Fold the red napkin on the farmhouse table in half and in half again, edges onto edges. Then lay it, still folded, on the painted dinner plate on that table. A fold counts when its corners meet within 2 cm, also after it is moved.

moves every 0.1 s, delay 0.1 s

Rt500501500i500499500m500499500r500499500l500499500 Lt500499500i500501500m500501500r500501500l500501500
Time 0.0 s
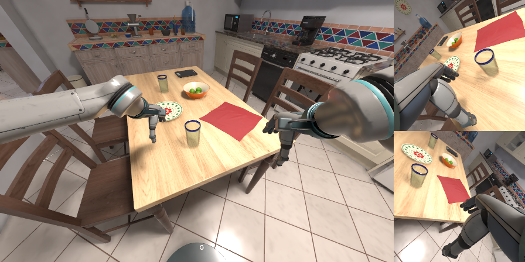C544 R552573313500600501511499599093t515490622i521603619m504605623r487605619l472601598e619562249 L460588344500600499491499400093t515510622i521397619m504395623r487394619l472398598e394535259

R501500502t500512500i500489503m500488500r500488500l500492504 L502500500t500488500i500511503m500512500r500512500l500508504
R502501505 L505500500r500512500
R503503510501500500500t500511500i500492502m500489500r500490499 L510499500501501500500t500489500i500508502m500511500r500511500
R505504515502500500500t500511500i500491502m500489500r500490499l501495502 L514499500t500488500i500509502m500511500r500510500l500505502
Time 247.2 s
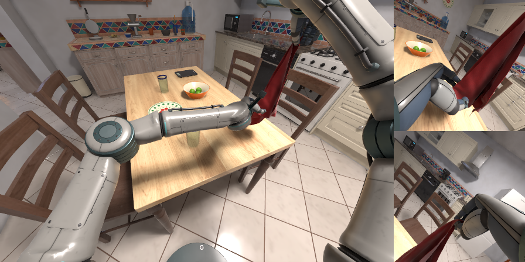C544 R579523377534589530567455559000t515546619i521557622m504555622r487552620l472554607e586540286 L565582371588542523526500403029t515474622i521430623m504431623r487432619l472431608e450559302

Lt500497500i500504500
Lt499500500i500499500m500501500
Lt500495499i500502500m500501500r500503500l500503500
Lt500496500i500504500m500503500
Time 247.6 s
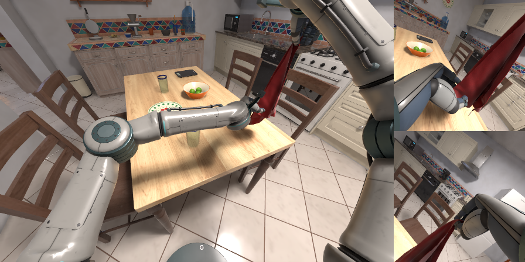C544 R579523377534589530567455559000t515546619i521557622m504555622r487552620l472554607e586540286 L565582371588542523526500403023t515471622i521432623m504435623r487434619l472433608e450559302

hold
Lt500501500i500501500m500501500
Lt500494498i500503499m500502499
Lt500501500i500501500m500499500
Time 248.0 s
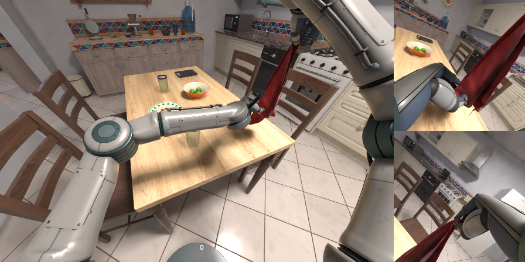C544 R579523377534589530567455559000t515546619i521557622m504555622r487552620l472554607e586540286 L565582371588542523526500403016t515468622i521436623m504437623r487437619l472435608e450559302

Lt500495499i500503500m500501500
Lt501492497i500505499m500503499
Lt500498501i500503499m500504500r500503500l500503500
Lt500500501i499500500m500501500
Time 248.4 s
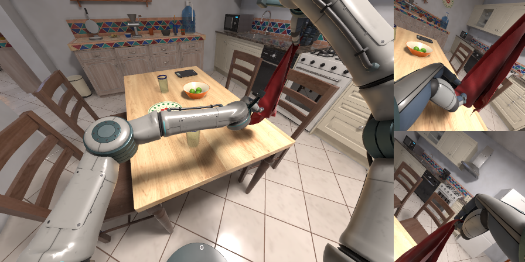C544 R579523377534589530567455559000t515546619i521557622m504555622r487552620l472554607e586540286 L565582371588542523526500403006t516461619i521441622m504439622r487437619l472436608e450559302

L500500501t499503502i500499500m500501501r500503500
hold
L500500500t500499500i500498500m500500501
Lt501493498i500501500m500501499
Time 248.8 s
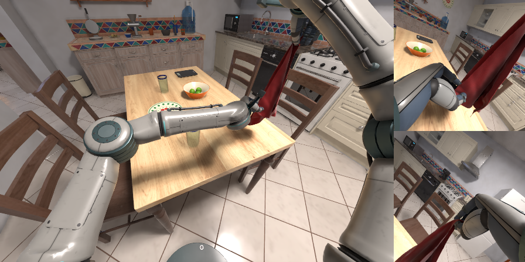C544 R579523377534589530567455559000t515546619i521557622m504555622r487552620l472554607e586540286 L565582371588542523526500403008t515463621i521441622m504441623r487440619l472438608e450559302

Lt500501501i500499501m500501500
Lm500501500
Lt499501501i500501500m500503500r500503500l500503500
Li500504499
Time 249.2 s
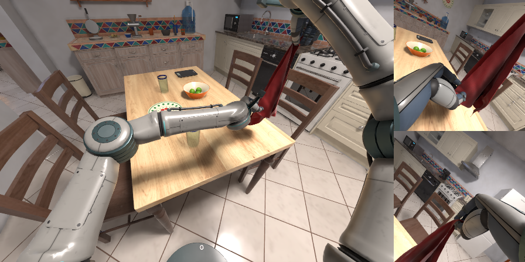C544 R579523377534589530567455559000t515546619i521557622m504555622r487552620l472554607e586540286 L565582371588542523526500403007t515462622i521439622m504441623r487441619l472438608e450559302

Li500501500m500501500
Lt501493497i500503499m500501499
Lt500499499i500498500m500500501
Lt501494498i500502500m500502500r500503500l500504500
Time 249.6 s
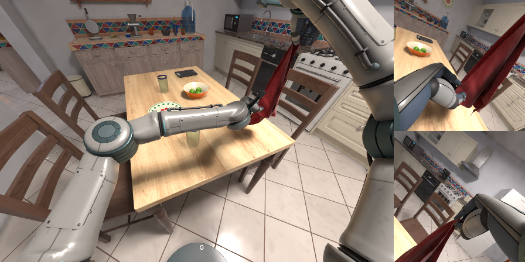C544 R579523377534589530567455559000t515546619i521557622m504555622r487552620l472554607e586540286 L565582371588542523526500403000t515458621i521443622m504444622r487443619l472441608e450559302

Lt501491497i500504499m500503499
Lt501489496i500506499r500503500
Li500506498m500503498r500502500
Lt501491496m500502499l500501500
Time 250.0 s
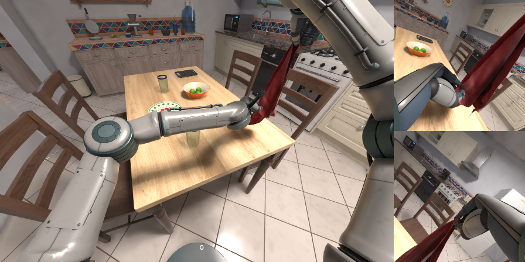C544 R579523377534589530567455559000t515546619i521557622m504555622r487552620l472554607e586540286 L565582371587542523526500403000t516455620i521442622m504446622r487447619l472445607e450559302

Li499507498m500503499r500501500
hold
hold
R501502501501498500500 L497498499501499502500
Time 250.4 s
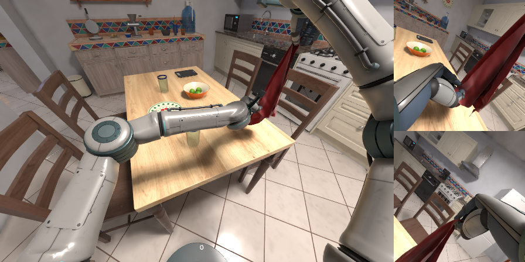C544 R579523377534589530567455559000t515546619i521557622m504555622r487552620l472554607e586540286 L565582371588542523526500403000t516455620i521442622m504447622r487448619l472446607e450559302

R503504503501494499500 L493495497501499505500t501491496r500501500
R507506505501490499500 L488491496501499509500l500501500
R509508506501487500500 L485488495501498512500
R509509507501485500500 L483486494501498514500
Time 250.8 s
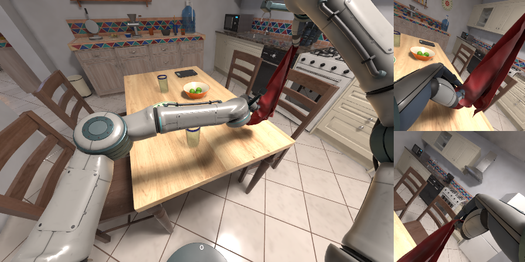C544 R582526379530589535558454567000t515546619i521557622m504555622r487552620l472554607e592544284 L560579370581552526528505404000t516455620i521442622m504447622r487449619l472447607e448552300

R510509508501484499500 L483486494501498515500
R510509508502484499500 L482486494502498515500
R510509508502484499500 L482487494502498515500
R509509508501484500500 L482487494502497515500
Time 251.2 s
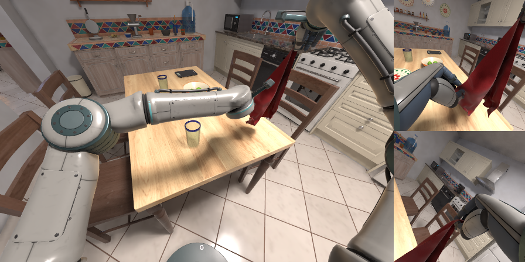C544 R586530383522587543540452578000t515546619i521557622m504555622r487552620l472554607e600550280 L551573367567568530529514405000t516455620i521442622m504447622r487449619l472447607e446541295

R509509508501484500500 L483487494502498515500
R509510508502484500500 L486487496502498514500
R509510508503485500500e512517494 L488486499503499514500
R508512508502485500500 L492486501505500514500
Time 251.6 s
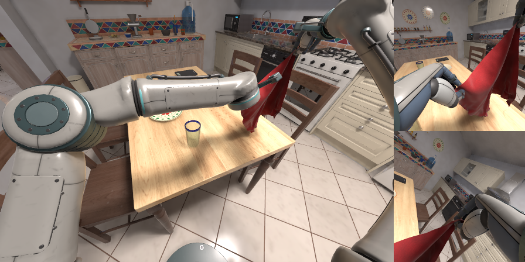C544 R589534387511586549520450584000t515546619i521557622m504555622r487552620l472554607e606556277 L544568366550580535527524407000t516455620i521442622m504447622r487449619l472447607e447534289

R507513508502485500500 L494486504506501514500
R506513508503485500500 L496486505507501514500
R506514508503485500500 L496486505507501515500
R507513508502485500500 L496486506507501515500
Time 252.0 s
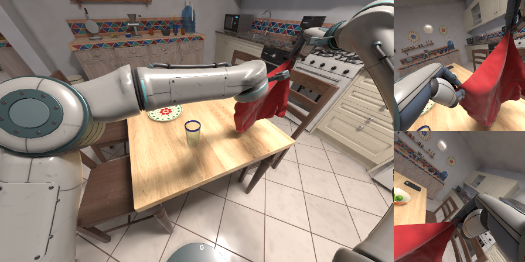C544 R591540391500585553500447585000t515546619i521557622m504555622r487552620l472554607e609561275 L541562368532585542519538409000t516455620i521442622m504447622r487449619l472447607e451529285

R507514509502485500500 L496486506507501514500
R507514509502485500500 L496487505507501514500
R507513508503485500500 L496487505507501514500
R506513508503485500500 L497486505507502514500
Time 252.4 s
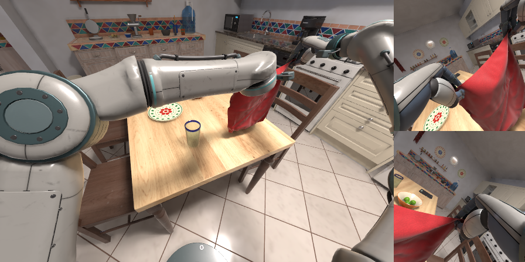C544 R594546394487583554481445581000t515546619i521557622m504555622r487552620l472554607e609565276 L539555370514585551508550414000t516455620i521442622m504447622r487449619l472447607e456527282

R506512508502487500500 L497488505507501512500
R504510507502490500500 L497491504505501510500
R503507505501493500500 L497494502503501507500
R501503502501496500500 L498496501502500503500
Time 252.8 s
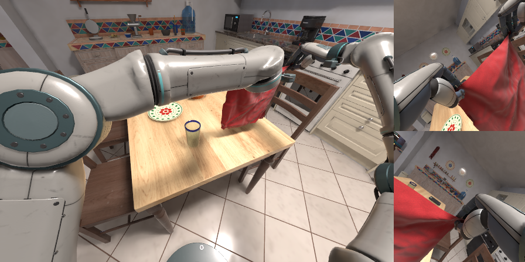C544 R596551397478582553469443576000t515546619i521557621m504555622r487552620l472554607e607566280 L537551372502582557498557418000t516455620i521442622m504447622r487449619l472447607e459525280

R500501500
hold
hold
hold
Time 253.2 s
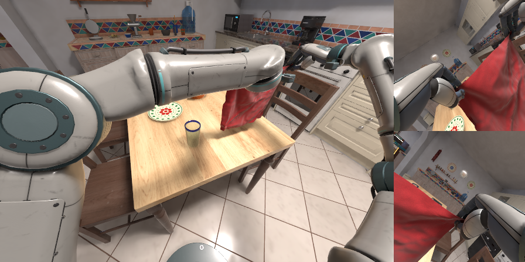C544 R596551397478582553468442575000t515546619i521557621m504555622r487552620l472554607e607567280 L537551373502582557498557418000t516455620i521442622m504447622r487449619l472447607e459525280

hold
hold
hold
hold
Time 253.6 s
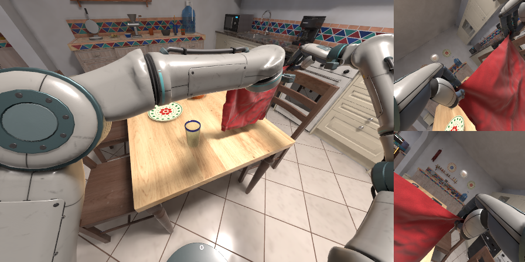C544 R596551397478582553468442575000t515546619i521557621m504555622r487552620l472554607e607567280 L537551373502582557498557418000t516455620i521442622m504447622r487449619l472447607e459525280

hold
hold
hold
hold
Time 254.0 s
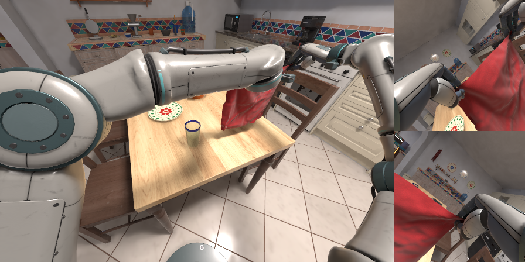C544 R596551397478582553468442575000t515546619i521557621m504555622r487552620l472554607e607567280 L537551373502582557498557418000t516455620i521442622m504447622r487449619l472447607e459525280

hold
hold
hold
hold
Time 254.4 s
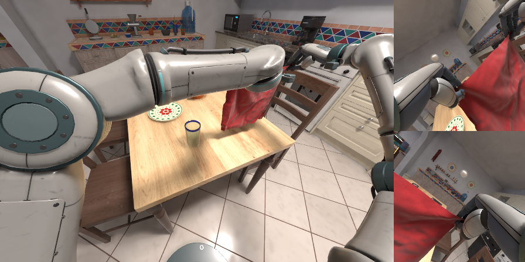C544 R596551397478582553468442575000t515546619i521557621m504555622r487552620l472554607e607567280 L537551373502582557498557418000t516455620i521442622m504447622r487449619l472447607e459525280

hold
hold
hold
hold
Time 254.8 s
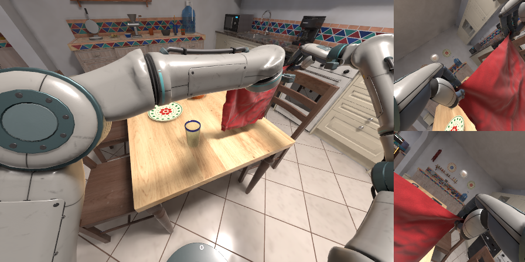C544 R596551397478582553468442575000t515546619i521557621m504555622r487552620l472554607e607567280 L537551373502582557498557418000t516455620i521442622m504447622r487449619l472447607e459525280

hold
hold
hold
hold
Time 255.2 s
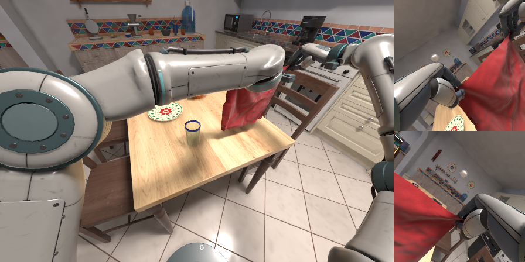C544 R596551397478582553468442575000t515546619i521557621m504555622r487552620l472554607e607567280 L537551373502582557498557418000t516455620i521442622m504447622r487449619l472447607e459525280

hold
R498501505500501500500 L498501504501500500500
R496502510501502501500 L496503509502500500500
R492503517503504501500 L493505517503500500500
R491505522504506501500e493505510 L490505522504500500500
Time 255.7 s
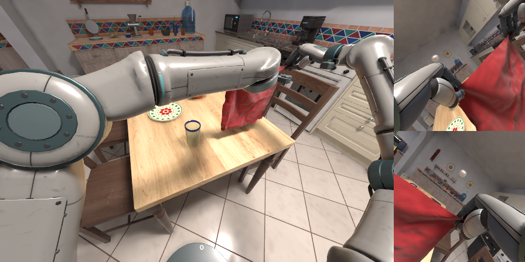C544 R594552402479580556471441575000t515546619i521557621m504555622r487552620l472554607e605566282 L535552377502580560498560420000t516455620i521442622m504447622r487449619l472447607e459527281

R489506525504506501500 L489506525504500500500
R489507525504506501500 L488506526505500500500
R489506525505507501500 L488506526505500499500
R489506525505507501500 L488505525505500499500
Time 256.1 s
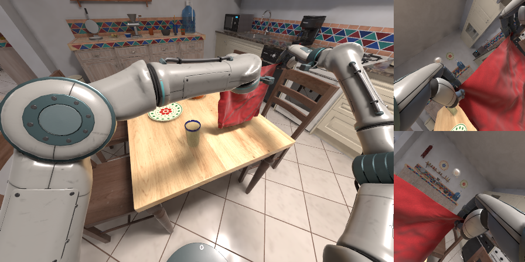C544 R589554413483576562479435573000t515546619i521557621m504555622r487552620l472554607e601567287 L530554388502576565498565424000t516455620i521442622m504447622r487449619l472447607e457530285

R489505526505506501500 L489506525505500500500e496513512
R489506526505506501500 L489506525505500500500
R489507526505507501500 L489506526505500500500
R489506525505507501500 L489506525505500500500
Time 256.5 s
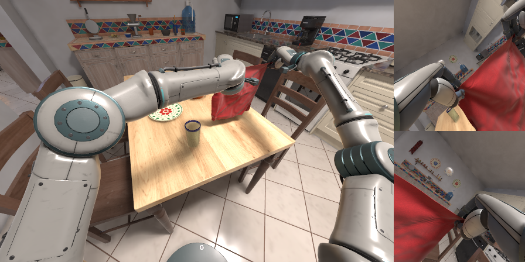C544 R585557423487572568486431571000t515546619i521557621m504555622r487552620l472554607e596567292 L526556397502572569498569428000t516455620i521442622m504447622r487449619l472447607e457535289

R489505525505507501500 L489506524505500500500
R489505525505506501500 L488506525505500499500
R490506523505506501500 L489507523505500499500
R492508520504505501500 L491509519504500500500
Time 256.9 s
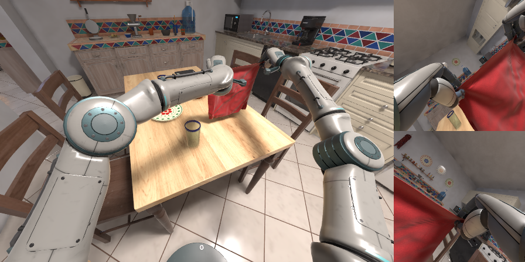C544 R580559435494566575494425566000t515546619i521557622m504555622r487552620l472554607e583567300 L520559410502566575498575434000t516455620i521442622m504447622r487449619l472447607e458542294

R496510511502504501500 L496511510
R500513503501502500500 L499512502501500500500
R502513498e509509497 L502513497
R502515496 L502514496
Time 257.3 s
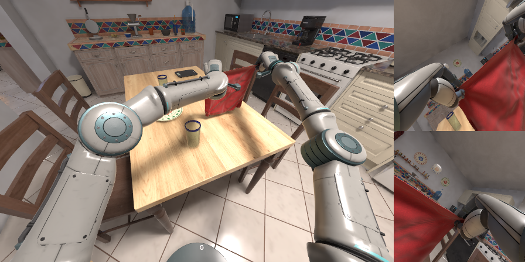C544 R579564438496564576496423564000t515546619i521557621m504555622r487552620l472554607e582569301 L519564412502565576498576436000t516455620i521442622m504447622r487449619l472447607e458545296

R504516493500499500500 L503516493
R506518488499498500500 L505517488
R508519482498497500500 L508517482499500500500
R510519477498496500500 L510518477498500500500
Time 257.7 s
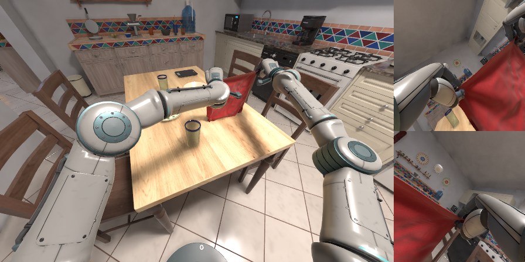C544 R581572433494565576495424565000t515546619i521557622m504555622r487552620l472554607e591572296 L522572407502565576498576435000t516455620i521442622m504447622r487449619l472447607e457544295

R511519475498495500500 L510518476497500500500
R510519475498495499500 L510519476497500500500
R510520475498495499500 L511520476498500500500
R511520475497495500500 L511520475498500500500
